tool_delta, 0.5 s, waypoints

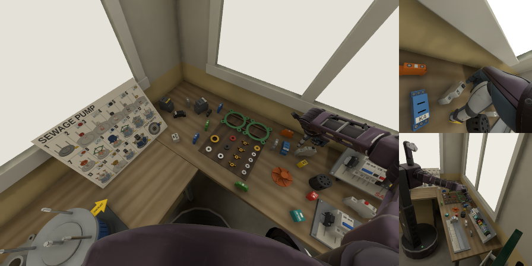R 486 558 319, 2 99 -14, 99 1 17, 48, tips 13 -2 105, 12 81 105, 5 36 62, -8 34 56, -18 33 50. Base. Camera 663, 0 83 56, 100 0 0

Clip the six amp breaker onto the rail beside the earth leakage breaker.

R495534515503497522501t500500500i500500500m500500499r500500500l500500500 B500500500
